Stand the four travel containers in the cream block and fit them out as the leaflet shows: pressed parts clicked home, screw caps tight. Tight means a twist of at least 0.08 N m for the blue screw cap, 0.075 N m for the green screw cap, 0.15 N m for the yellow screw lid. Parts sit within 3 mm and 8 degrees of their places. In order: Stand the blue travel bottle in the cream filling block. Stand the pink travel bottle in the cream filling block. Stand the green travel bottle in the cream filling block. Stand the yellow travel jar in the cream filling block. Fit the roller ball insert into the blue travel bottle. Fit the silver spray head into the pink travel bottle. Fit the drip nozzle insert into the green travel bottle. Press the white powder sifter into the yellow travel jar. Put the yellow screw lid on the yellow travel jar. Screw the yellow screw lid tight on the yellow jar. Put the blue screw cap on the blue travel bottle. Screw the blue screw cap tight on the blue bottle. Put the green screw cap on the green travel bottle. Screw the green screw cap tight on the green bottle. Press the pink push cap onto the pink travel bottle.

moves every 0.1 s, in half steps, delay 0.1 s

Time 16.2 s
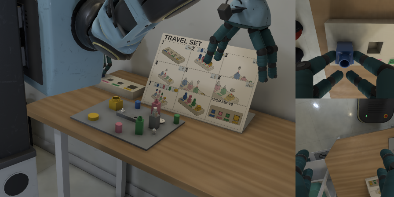C524 R551552418500600500432500573112t519434631i519566631m481566631r481434631e506506356 L454629612489598484581500441021t519518631i519481631m481488629r481512629e411550569

Lt500496499i500507498m500501500r500499500
L498500499m500501500r500499500
hold
Lt500497499i500505498
Lt500499500i500502500
Lt500501500i500499500m500498500r500502500
Lt500503500i500497500m500496500r500504500
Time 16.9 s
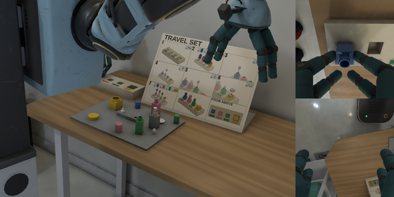C524 R551552418500600500432500573112t519434631i519566631m481566631r481434631e506506356 L454629612489598484581500441022t519519631i519481631m481488629r481512630e411550569

Lt500505500i500495500m500494500r500506500
Lt500506500i500494500m500491501r500509501
Lt500504500i500497500m500492501r500508501
Lm500493501r500507501
L499496497m500496501
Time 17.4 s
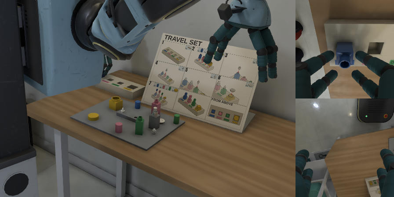C524 R551552418500600500432500573112t519434631i519566631m481566631r481434631e506506356 L454630612489598484581500441034t519525631i519475631m481478630r481522630e411550569

L499482497
L503464495t500501500i500498500m500497501r500503501
L515436479
L533416454t500502500m500497500r500503500
L555420423r500502500
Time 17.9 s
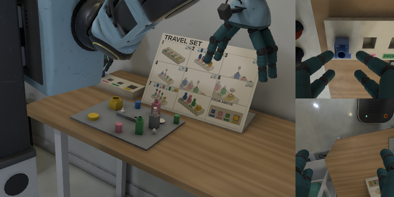C524 R551552418500600500432500573112t519434631i519566631m481566631r481434631e506506356 L456623611489598484581500441036t519526631i519474631m481475631r481525631e409548570

L572440400
L583466385e521484502
L589484379
L591498378
L591506376
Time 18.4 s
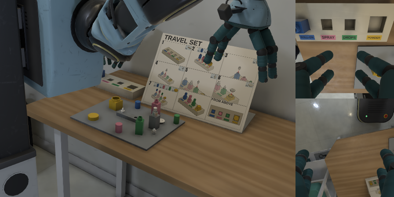C524 R551552418500600500432500573112t519434631i519566631m481566631r481434631e506506357 L475613587488598485581500441038t519527631i519473631m481473631r481527631e411543570

L590512377
L588516376
L590516377498498499500
L590518377
L590518377
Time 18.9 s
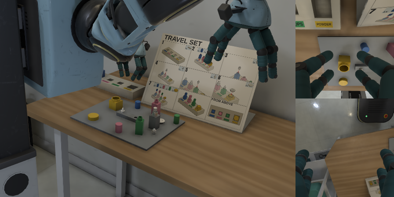C524 R551552418500600500432500573112t519434631i519566631m481566631r481434631e506506357 L496616561488598484581500441038t519527631i519473631m481473631r481527631e427546567

L588518381
L580514392
L567512408
L548508432
L529506456
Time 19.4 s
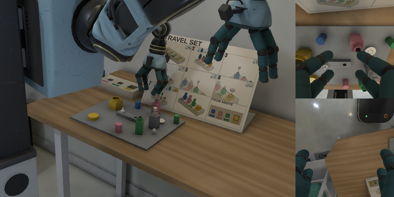C524 R551552418500600500432500573112t519434631i519566631m481566631r481434631e506506357 L512619540488598484581501442038t519527631i519473631m481473631r481527631e443549560

L514502478
hold
hold
hold
hold
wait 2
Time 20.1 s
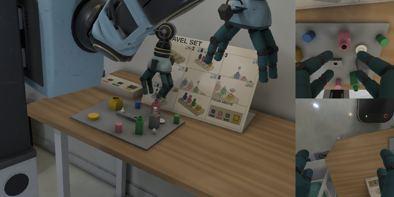C524 R551552418500600500432500573112t519434631i519566631m481566631r481434631e506506356 L515620536489598484581500442038t519527631i519473631m481473631r481527631e447550557

L496500503
hold
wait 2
L496510500e506496496
L496522498e505504494
L496534498
